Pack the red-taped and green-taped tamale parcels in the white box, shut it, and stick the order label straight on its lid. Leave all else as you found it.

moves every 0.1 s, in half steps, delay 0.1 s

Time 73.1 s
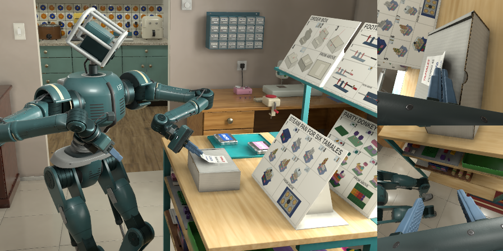C518 R439640592541574553571511430062e344616571 L517661647580548465445583489000e520622723

hold
hold
hold
L498500501498500501512
hold
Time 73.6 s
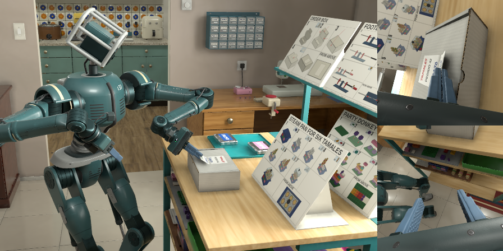C518 R439640592541574553571511430062e344616571 L517662647580548465445583490000e520621722

L500500500
hold
L492498498e499494491
L476494495e498480473
L475488493501500506500e498464473
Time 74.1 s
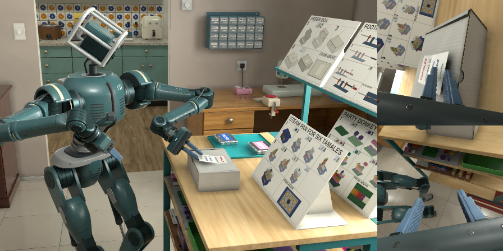C518 R439640592541574553571511430062e344616571 L516662647580548465445583489012e520621722

L488486491502496520500e501460490
Re499496498 L507486492503492533500e503464512
L525488495504488542500e505478536
Re500502500 L531494498501490537500e504490539
L532506500500496523500
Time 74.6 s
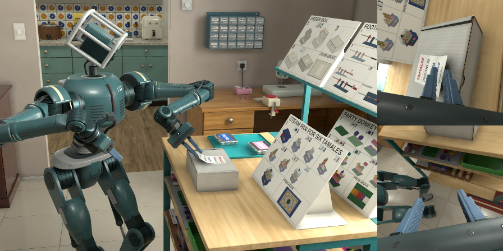C518 R439641592541574553571511430062e344617571 L516659645567568470427567486012e520612721

L524522502501498509500
L511538503
L503530501
L498516501
L500504500
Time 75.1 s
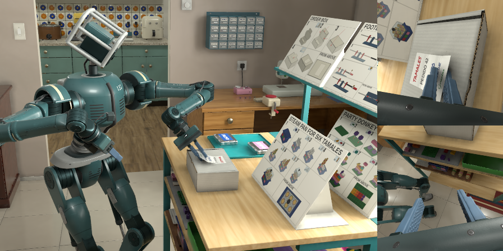C518 R439640592541574553571511430062e344616571 L520663645564572471423562484011e521614726

L500490500
L511484503
L532486507
L537502508
L521520504
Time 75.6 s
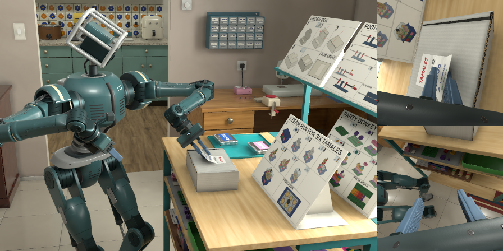C518 R439640592541574553571511430062e344616571 L524661646563572471423562485012e521613728

L505524501
L500514500
L500504500
L500490500
L511484503
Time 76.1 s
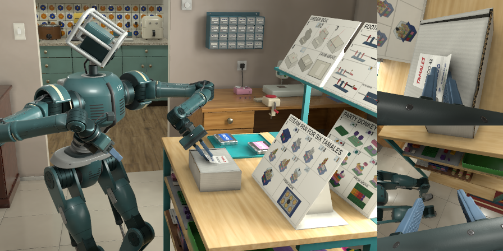C518 R439640592541574553571511430062e344616571 L526663646563572471423562485012e521615730

L534486506
L539502507
L521520504
L504524502
hold
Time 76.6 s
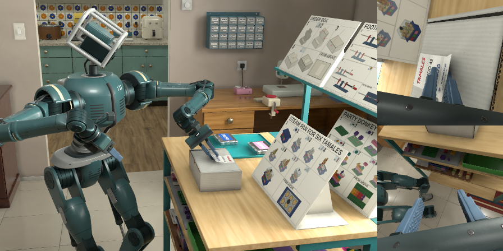C518 R439640592541574553571511430062e344616571 L531663647563572471423562484012e521614733

L498504501
L500490500e499488498
L511484503e500484507
L531486505
L535504508
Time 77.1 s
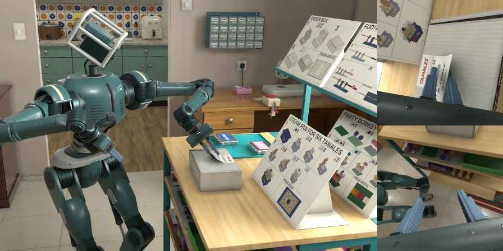C518 R439640592541574553571511430062e344617571 L533661648563572471423561485012e521613734

L520520502
L505524501
hold
L498506501
L500490500
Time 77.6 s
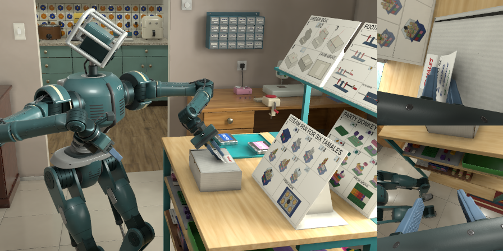C518 R439640592541574553571510430062e344617571 L537663649564572471423562484011e521614736

L511484503
L531486505
L535502508
L521522504
L504524500
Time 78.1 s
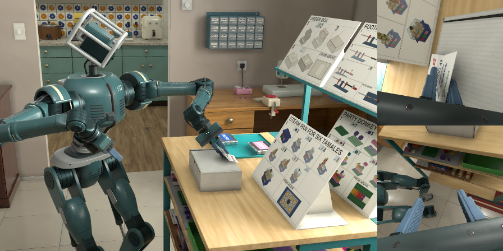C518 R439640592541574553571511430062e344617571 L542662650563572471422561484012e521613738

L500514500
hold
hold
L500504500501500502494
L500496500501500502494
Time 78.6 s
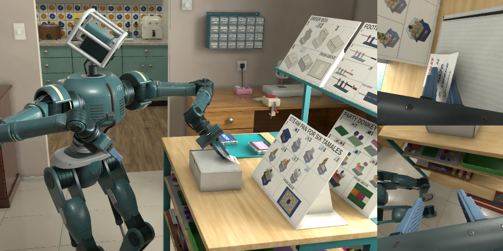C518 R439640592541574553571510430062e344617571 L542663650563572471423562484011e521614739

L503494501
L501492502
L500492500
L499490498
L497478499
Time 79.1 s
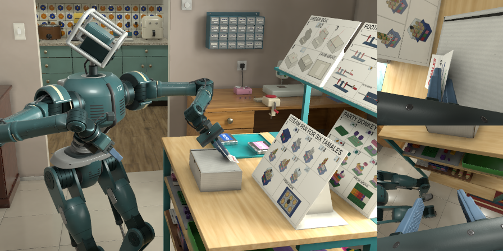C518 R439640592541574553571511430062e344617571 L543661650563572471422561484001e521614739

L493464500502500499500
L486462499503498494500e500476488
L479472496506498487500
L479488496507496484500
L481504499506496487500
